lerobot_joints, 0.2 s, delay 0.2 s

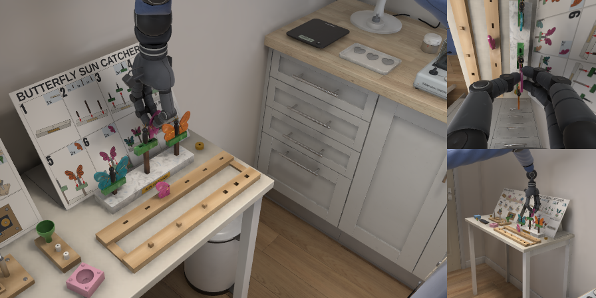R joints 107 3 -113 76 -71 19 147, 867 122 182, 5 1 -100, 96 28 5, 0, tips 0 -12 176, 15 10 178, -15 10 177. Torso joints 735. Base. Camera 10 489 844, 65 -43 -63, -52 -85 6
{"j1.pos": 107.1, "j2.pos": 3.2, "j3.pos": -113.2, "j4.pos": 76.0, "j5.pos": -71.2, "j6.pos": 18.6, "j7.pos": 146.9, "grip.pos": 0, "thumb_x.pos": 0.0, "thumb_y.pos": -12.5, "thumb_z.pos": 175.8, "index_x.pos": 15.2, "index_y.pos": 9.7, "index_z.pos": 177.8, "middle_x.pos": -15.2, "middle_y.pos": 9.9, "middle_z.pos": 177.4, "t1.pos": 735.4, "forward.pos": 0.0, "left.pos": 0.0, "turn_left.pos": 0.0}

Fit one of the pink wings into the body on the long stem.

{"j1.pos": 106.8, "j2.pos": 2.9, "j3.pos": -113.0, "j4.pos": 76.0, "j5.pos": -71.1, "j6.pos": 18.3, "j7.pos": 147.3, "grip.pos": 0, "thumb_x.pos": 0.0, "thumb_y.pos": -2.8, "thumb_z.pos": 172.2, "index_x.pos": 15.2, "index_y.pos": 2.0, "index_z.pos": 174.9, "middle_x.pos": -15.2, "middle_y.pos": 3.3, "middle_z.pos": 174.6, "t1.pos": 735.5, "forward.pos": 0.0, "left.pos": 0.0, "turn_left.pos": 0.0}
